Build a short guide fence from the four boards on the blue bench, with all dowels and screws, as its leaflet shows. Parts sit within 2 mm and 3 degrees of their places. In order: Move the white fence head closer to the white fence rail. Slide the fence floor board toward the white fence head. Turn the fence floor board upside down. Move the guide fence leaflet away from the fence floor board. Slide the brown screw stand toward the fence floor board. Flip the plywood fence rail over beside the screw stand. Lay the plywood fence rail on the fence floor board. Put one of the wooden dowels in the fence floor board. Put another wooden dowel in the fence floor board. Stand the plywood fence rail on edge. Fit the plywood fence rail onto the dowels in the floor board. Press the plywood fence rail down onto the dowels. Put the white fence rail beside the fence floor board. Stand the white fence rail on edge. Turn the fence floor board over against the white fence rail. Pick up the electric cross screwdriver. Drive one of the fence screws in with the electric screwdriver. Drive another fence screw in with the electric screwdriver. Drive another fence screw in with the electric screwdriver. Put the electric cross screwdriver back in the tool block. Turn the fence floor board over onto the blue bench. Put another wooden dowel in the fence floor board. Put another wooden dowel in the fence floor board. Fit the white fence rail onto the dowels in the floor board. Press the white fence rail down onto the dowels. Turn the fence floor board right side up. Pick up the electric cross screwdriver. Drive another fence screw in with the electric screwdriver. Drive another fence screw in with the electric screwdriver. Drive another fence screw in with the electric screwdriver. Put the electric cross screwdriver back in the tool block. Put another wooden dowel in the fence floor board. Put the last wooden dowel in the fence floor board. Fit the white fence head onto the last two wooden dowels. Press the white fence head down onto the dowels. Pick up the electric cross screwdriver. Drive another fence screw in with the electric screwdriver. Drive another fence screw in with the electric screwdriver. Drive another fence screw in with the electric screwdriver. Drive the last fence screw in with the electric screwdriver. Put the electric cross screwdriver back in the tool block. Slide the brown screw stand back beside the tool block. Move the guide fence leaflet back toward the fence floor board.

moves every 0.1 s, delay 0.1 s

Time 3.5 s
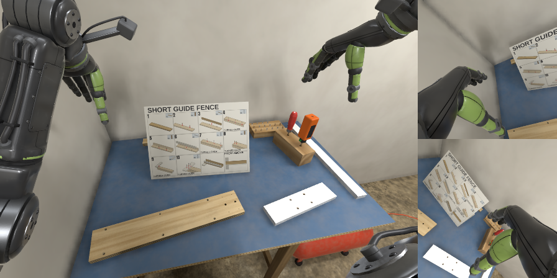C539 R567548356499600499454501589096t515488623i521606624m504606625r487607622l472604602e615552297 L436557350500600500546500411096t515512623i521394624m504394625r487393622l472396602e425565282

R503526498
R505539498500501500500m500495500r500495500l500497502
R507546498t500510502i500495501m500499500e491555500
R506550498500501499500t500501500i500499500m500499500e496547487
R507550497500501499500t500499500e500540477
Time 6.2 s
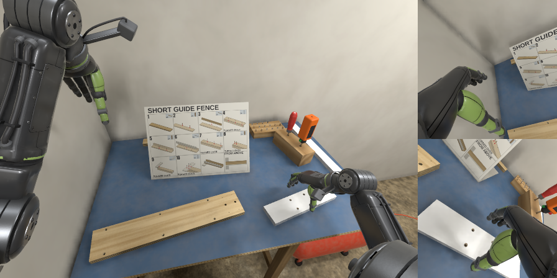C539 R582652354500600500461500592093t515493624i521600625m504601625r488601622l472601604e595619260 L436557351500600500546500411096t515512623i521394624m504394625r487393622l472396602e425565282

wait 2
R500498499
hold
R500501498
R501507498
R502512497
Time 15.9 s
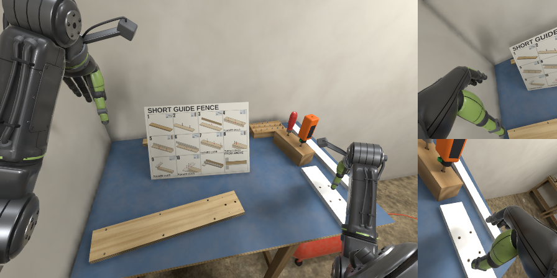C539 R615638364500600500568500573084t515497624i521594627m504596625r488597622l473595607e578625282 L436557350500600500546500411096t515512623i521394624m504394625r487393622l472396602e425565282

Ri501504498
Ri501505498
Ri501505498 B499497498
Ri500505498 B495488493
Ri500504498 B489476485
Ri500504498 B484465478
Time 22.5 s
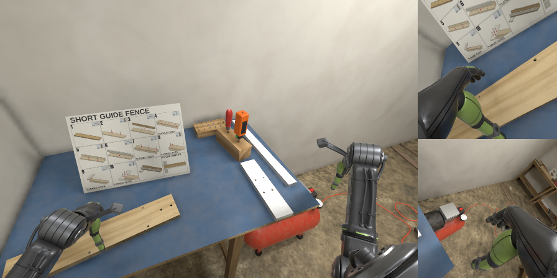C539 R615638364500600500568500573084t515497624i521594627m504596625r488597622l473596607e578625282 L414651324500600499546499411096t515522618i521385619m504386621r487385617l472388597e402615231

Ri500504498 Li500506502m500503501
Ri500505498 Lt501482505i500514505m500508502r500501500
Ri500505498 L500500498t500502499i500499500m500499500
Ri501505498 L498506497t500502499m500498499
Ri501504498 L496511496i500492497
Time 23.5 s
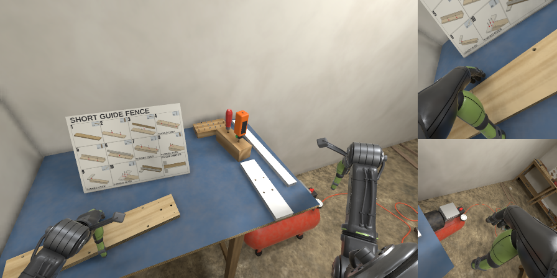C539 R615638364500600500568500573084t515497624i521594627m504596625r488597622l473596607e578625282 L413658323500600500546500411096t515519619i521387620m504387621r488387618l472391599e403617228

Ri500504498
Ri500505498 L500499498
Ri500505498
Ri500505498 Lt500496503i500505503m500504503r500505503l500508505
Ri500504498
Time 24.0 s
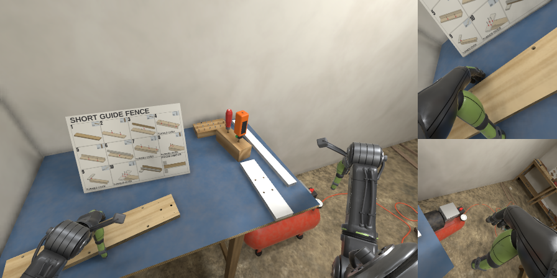C539 R615638364500600500568500573084t515497624i521595627m504596625r488597622l473596607e578625282 L413658323500600500546500411096t515519619i521387620m504387621r488387618l472391599e403618228

Ri500504498 Lt500494503i500506503m500504503r500505503
Ri501504498 Lt500493503i500506503m500505502r500505502l500505502
Ri501504498 Lt500494502i500505502m500506501r500505501l500505502
Ri500504498 Lm500506500r500505500l500505502
Ri500504498 Lt500494501i501500500m500505500r500505500l500506502
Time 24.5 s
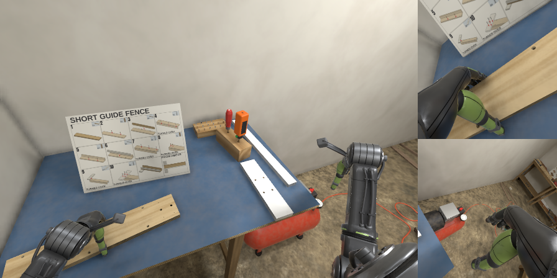C539 R615638364500600500568500573084t515497624i521594627m504596625r488597622l473596607e578625282 L413658323500600500546500411096t515510624i521396625m504396625r488395622l473406607e403618228

Ri500504498 Lt500494501i500499500m500505500r500505500l499506501
Ri500504498 Lt500497501m500506501r500505500l499504500
Ri500505498 Lt500489502i499506502m500503501r500501500l499491497
Ri500505498 Lt501462501i499520504m500510500r500505501l499486495
Ri501505498 Lt503437492i499533504m500517500r500509501
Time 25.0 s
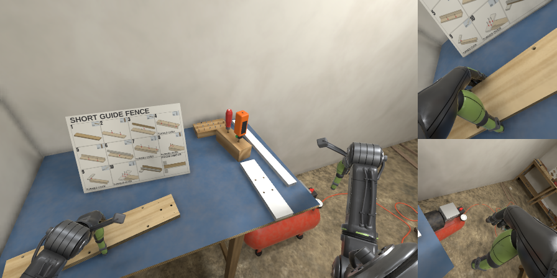C539 R615638364500600500568500573084t515497624i521594627m504596625r488597622l473596607e578625282 L413658323500600500546500411094t515506625i521397625m504399625r488399621l473411609e403618228

Ri501504498 Lt504430487i499537503m500521499r500511501
Ri500504498 L499500500t504432485i499537502m500522499l500498499
Ri500504498
Ri500504498 Lr501512501
Ri500504498 Lm501522499
Ri500504498 L500500500
Ri500504498 L507500500500500500500
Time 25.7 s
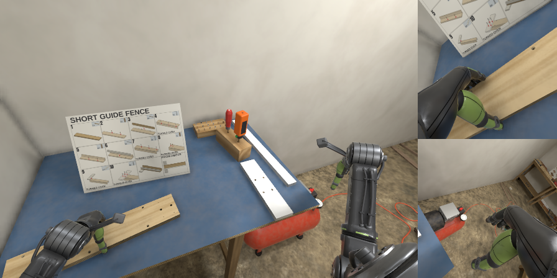C539 R615638364500600500568500573084t515497624i521594627m504596625r488597622l473596607e578625282 L413658323500600500546500411089t515504625i520399626m503400625r487400621l473405607e403618228

Ri500504498 L516499502500501500500
Ri501505498 L526499503
Ri501505498 L533498504501502500500e512504510
Ri501505498 L535497503
Ri500504498 L535496504500502500500
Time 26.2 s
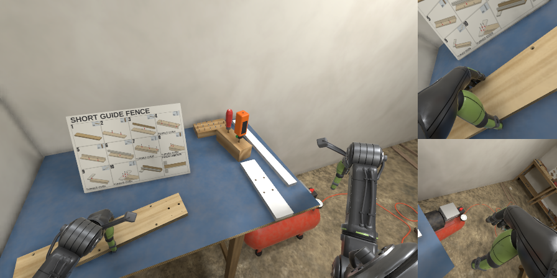C539 R615638364500600500568500573084t515497624i521595627m504596625r488597622l473596607e578625282 L422658325500600500545500411089t515503625i520398625m503399625r487399621l473405607e407619231

Ri500504498 L534496504500503500500
Ri500504498 L532495504
Ri500504498 L531495503501502500500
Ri500504498 L530495503501502500500
Ri500504498 L531493503500502500500t501433486i500537503r501512502
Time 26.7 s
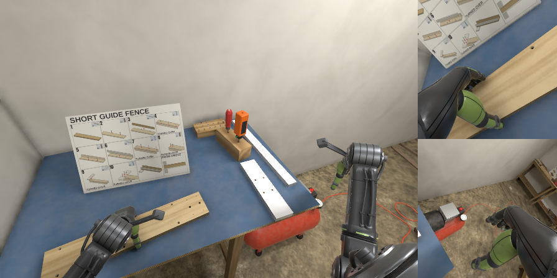C539 R615638364500600500568500573084t515497624i521595627m504596625r488597622l473596607e578625282 L440658327500600500541500409089t517503625i520398625m503399625r487399621l473404607e415622236

Ri500504498 L531493503500502500500
Ri500504498 L531494504501502500500e516500514
Ri500505498 L531496503500502500500e516500514
Ri500505498 L531495503500502500500e519500513
Ri501505498 L531495503500502500500t500433486i500537503r501511501e520499512
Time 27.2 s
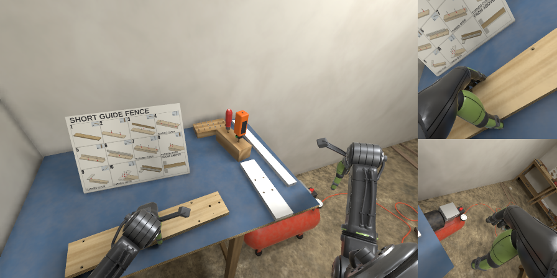C539 R615638364500600500568500573084t515497624i521594627m504596625r488597622l473596607e578625282 L457656329500600500538500407089t517503625i520398625m503399625r487399622l473404607e424623243

Ri501504498 L531496503500502500500e520498512
Ri501504498 L531495503501502500500e520497513
Ri500504498 L532496503501502500500e514493517
Ri500504498 L529497503500502500500e508488520
Ri500504498 L518502501e502490515
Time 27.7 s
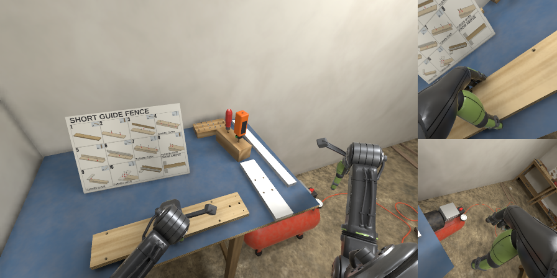C539 R614638364500600500568500573084t515497624i521595627m504596625r488597622l473596607e577625282 L474656332500600500534500406089t515503625i521398625m504399625r488399621l473404607e434621250

Ri500504498 L507506500e499495507
Ri500504498 L500505498e499498502
Ri500504498 Le500499501
Ri500505498
Ri500505498 L500498499
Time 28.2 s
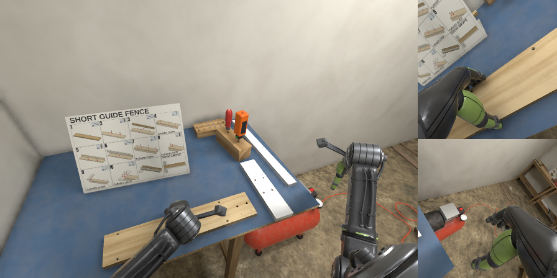C539 R614638364500600500568499573084t515497624i521594627m504596625r488597622l473596607e577625282 L479658332500600500533500406089t515503625i521398625m504399626r488399621l473404607e434619253

Ri500505498
Ri500504498 L500499499t500448495i500528504m501517500r500509501
Ri501504498 Lt499482501i500509502m500506500r500503501l500499500
Ri501504498 Lt500501500i500499500m500499500r500499500
Ri501504498 Lt500503500i500497499m500497500r500497500l500497499
Ri500504498 Lt500504500i500496498m500495500r500495500l500496498
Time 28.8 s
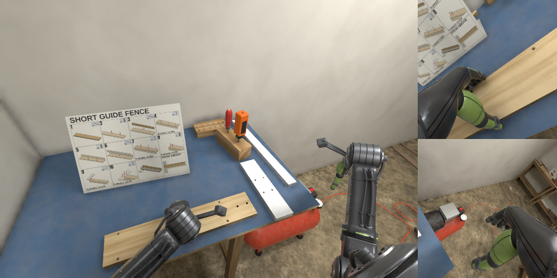C539 R614638364500600500568500573084t515497624i521595627m504596625r488597622l473596607e577625282 L479659333500600500534500406092t515504625i521396625m504398625r488398622l473404606e434619253

Ri500504498 Lt500508497i500494496m500493498r500492498l500490495
Ri500504498 Lt500508497i500494496m500495498r500495499
Ri500504498 Li500493495m500498499l499493496
Ri500505498 L499498499t500503499i500495497l499496497
Ri500505498 L499490499i500501500e495494507
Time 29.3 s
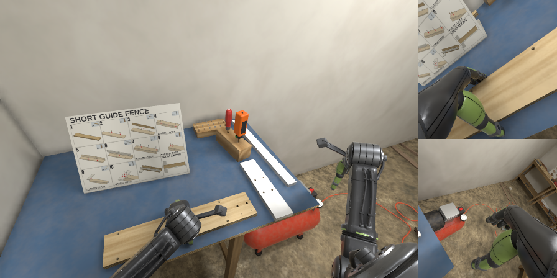C539 R614638364500600500568500573084t515497624i521594627m504596625r488597622l473596607e577625282 L479658333500600500533500406096t515514622i521391623m504391624r488390620l473396602e434619254

Ri500505498 L499480499e489486513
Ri500504498 L499467499e485478520
Ri500504498 L499460499e486475522
Ri500504498 L500471499l499497498e492483515
Ri501504498
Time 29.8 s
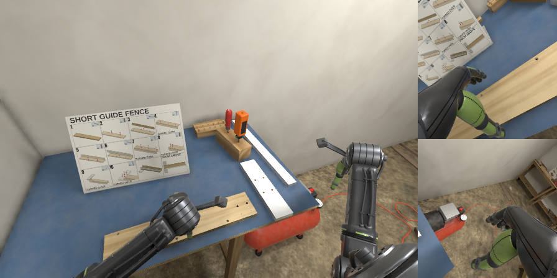C539 R614638364500600500568500573084t515497624i521595627m504596625r488597622l473596607e577625282 L479646333500600500534500406096t515515622i521392623m504391624r488390620l473396602e428611261

Ri501504498
Ri500504498
Ri500504498
Ri500504498 Le510510493
Ri500505498 L500498499e520520486
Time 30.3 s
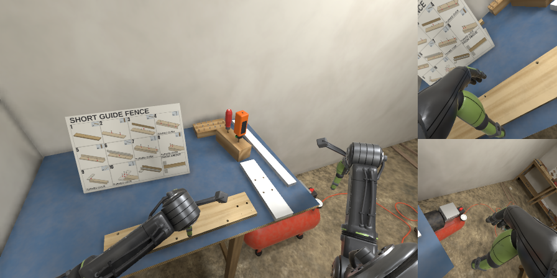C539 R614638364500600500568500573084t515497624i521594627m504596625r488597622l473596607e577625282 L479643333500600500533500406096t515514622i521392623m504391624r488390620l473396602e427609262

Ri500505498 Le525523483
Ri500505498 Le527521483
Ri501504498 Le529518483
Ri501504498 Le531516483
Ri500504498 Le524511487
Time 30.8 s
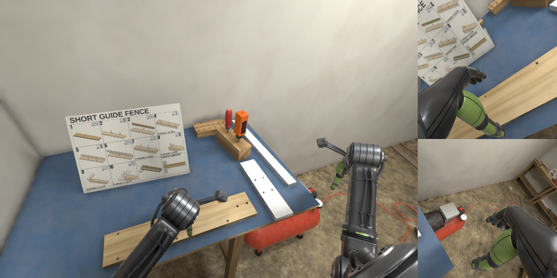C539 R614638364500600500568500573084t515497624i521595627m504596625r488597622l473596607e577625282 L479643333500600500533499406096t515514622i521392623m504391624r488390620l472396602e440620254

Ri500504498 L499499499
Ri500504498
Ri500504498
Ri500504498 Ll499497498
Ri500505498
Ri500505498 Le495497503
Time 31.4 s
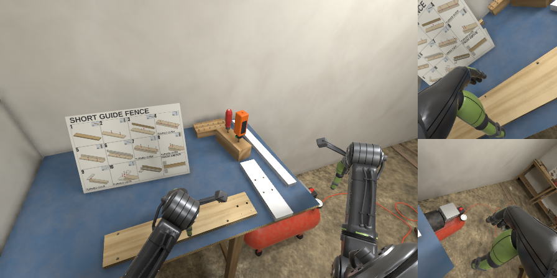C539 R614638364500600500568500573084t515497624i521594627m504596625r488597622l473596607e577625282 L479643333500600500533500406096t515514622i521392623m504391624r488390620l472395602e446623250

Ri501505498 Le487494507
Ri501504498 Le485493509
Ri501504498
Ri500504498
Ri500504498 L500499498
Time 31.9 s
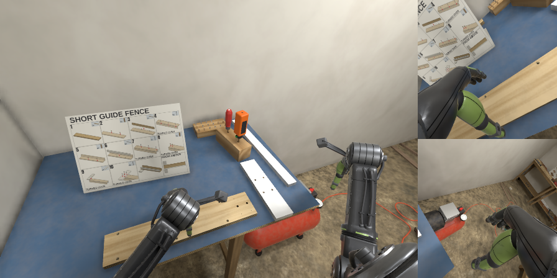C539 R614638364500600500568500573084t515497624i521595627m504596625r488597622l473596607e577625282 L479643333500600500534500406096t515514622i521392623m504391624r488390620l472395602e441621253

Ri500504498
Ri500504498
Ri500504498
Ri500504498 B500500508
Ri500505498 B500500524
Ri500505498 B500500540
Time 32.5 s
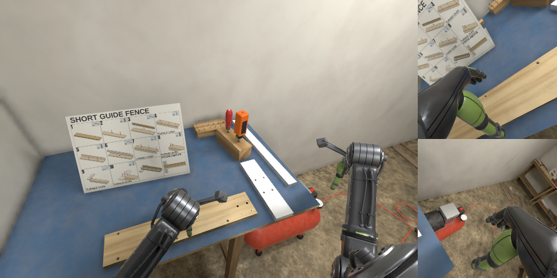C539 R614638364500600500568500573084t515497624i521594627m504596625r488597622l473596607e577625282 L479643333500600500533500406096t515515622i521392623m504391624r488390620l472394601e441621253

Ri500505498 B500500546
Ri500504498 B500500539
Ri501504498 B500500523
Ri501504498
Ri501504498
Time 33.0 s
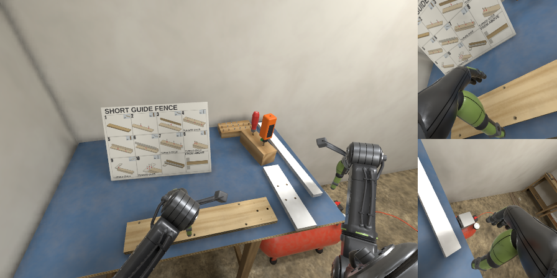C539 R614638364501600500568500573084t515497624i521595627m504596625r488597622l473596607e578625282 L479643333500600500533500406096t515514622i521392623m504391624r488390620l472394601e441621253

Ri500504498
Ri500504498
Ri500504498 Ll500499499
Ri500504498
Ri500505498
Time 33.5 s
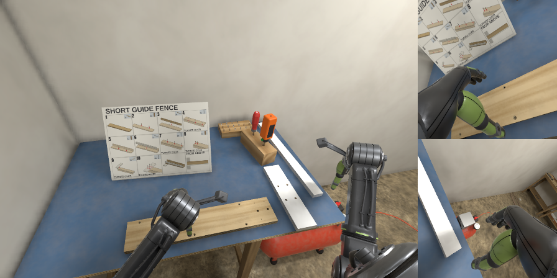C539 R614638364500600500568500573084t515497624i521594627m504596625r488597622l473596607e577625282 L479643333500600500533500406096t515515622i521392623m504391624r488390620l472394601e441621253

Ri500505498 Ll499497498
Ri500505498
Ri500504498 Ll499497498
Ri500504498 Lt507496502i501497499m500499500l499497498
Ri500504498 Lt537473502i502489495m500492499r500497499
Ri501504498 Lt559442488i503479487m500476493r498488495l498496497
Ri501504498 Lt552415467i505471479m500468488r497480490l493489492
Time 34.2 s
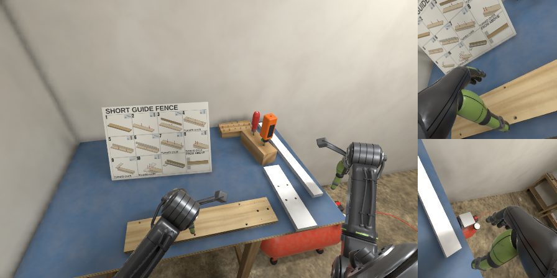C539 R614638364500600500568500573084t515497624i521595627m504596625r488597622l473596607e577625282 L479643333500600500533500406096t537502625i522385620m504387624r487389620l472395602e441621253

Ri501504498 Lt512408453i504479483m501470485r496473482l490485486
Ri500504498 Lt485433461m501482488r497481487l491487488
Ri500504498 Lt481467481i501497496m501490491r498489491
Ri500505498 Lt489491497i499502502m500496496r499494494l497496496
Ri500505498 Lt496508507i493524518m499524515r500507505l498498497
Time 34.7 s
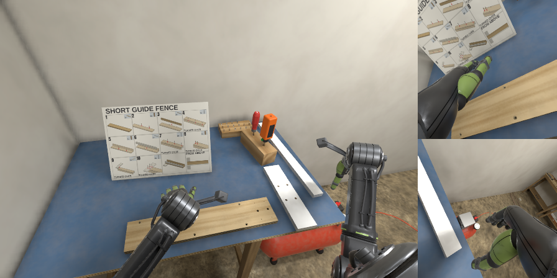C539 R614638364500600500568500573084t515497624i521594627m504596625r488597622l473596607e577625282 L479643333500600500533500406029t562400576i527360601m505350606r483360603l462381591e441621253

Ri500505498 Lt491522513i490557528m499572517r502547519l501523512
Ri500504498 Lt479536511i492580520m501600484r505590500l511564509
Ri500504498 Lt466542500i497569506m502579454r507589462l516578480
Ri500504498 Lt465542497i501540497m503537453r506554447l513556458
Ri500504498 Lt468543495i501515497l508521465
